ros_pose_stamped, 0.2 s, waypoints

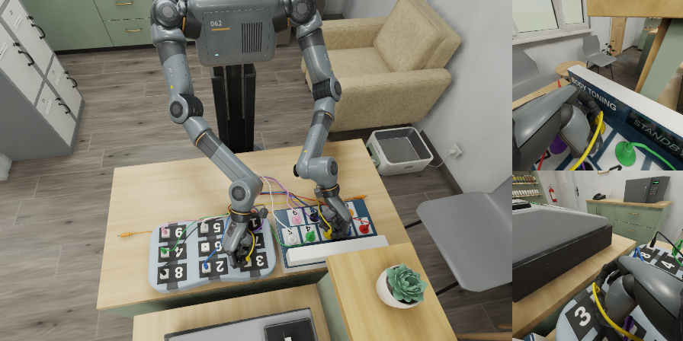R 783 -73 87, 49 36 -79, 48 -87 -10, 0, tips 14 35 107, 25 56 110, 6 45 63, -14 43 56. L 741 204 82, 43 -37 -83, -53 -84 10, 0, tips 14 -35 108, 25 -56 111, 6 -45 64, -14 -43 56. Base. Camera 1006 -110 945, -53 12 -84, 18 98 3
right_pose: {position: {x: 0.7833, y: -0.0734, z: 0.0873}, orientation: {x: -0.921, y: -0.222, z: -0.296, w: 0.126}}
right_gripper: {position: 0.0000}
right_thumb: {thumb_x: 0.0140, thumb_y: 0.0348, thumb_z: 0.1074}
right_index: {index_x: 0.0247, index_y: 0.0564, index_z: 0.1104}
right_middle: {middle_x: 0.0056, middle_y: 0.0451, middle_z: 0.0634}
right_ring: {ring_x: -0.0136, ring_y: 0.0432, ring_z: 0.0561}
left_pose: {position: {x: 0.7411, y: 0.2044, z: 0.0825}, orientation: {x: 0.922, y: -0.252, z: 0.267, w: 0.126}}
left_gripper: {position: 0.0000}
left_thumb: {thumb_x: 0.0139, thumb_y: -0.0346, thumb_z: 0.1076}
left_index: {index_x: 0.0247, index_y: -0.0560, index_z: 0.1107}
left_middle: {middle_x: 0.0056, middle_y: -0.0452, middle_z: 0.0636}
left_ring: {ring_x: -0.0136, ring_y: -0.0431, ring_z: 0.0557}
base: {forward: 0.0000, left: 0.0000, turn_left: 0.000}

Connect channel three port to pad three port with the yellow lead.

right_pose: {position: {x: 0.7824, y: -0.0758, z: 0.0820}, orientation: {x: -0.933, y: -0.226, z: -0.259, w: 0.106}}
right_thumb: {thumb_x: 0.0198, thumb_y: 0.0549, thumb_z: 0.0963}
right_index: {index_x: 0.0227, index_y: 0.0365, index_z: 0.0954}
right_middle: {middle_x: 0.0056, middle_y: 0.0450, middle_z: 0.0635}
right_ring: {ring_x: -0.0134, ring_y: 0.0433, ring_z: 0.0562}
left_pose: {position: {x: 0.7398, y: 0.2054, z: 0.0776}, orientation: {x: 0.937, y: -0.258, z: 0.216, w: 0.096}}
left_gripper: {position: 0.0009}
left_thumb: {thumb_x: 0.0204, thumb_y: -0.0544, thumb_z: 0.0968}
left_index: {index_x: 0.0237, index_y: -0.0360, index_z: 0.0957}
left_middle: {middle_x: 0.0056, middle_y: -0.0452, middle_z: 0.0637}
left_ring: {ring_x: -0.0136, ring_y: -0.0431, ring_z: 0.0568}
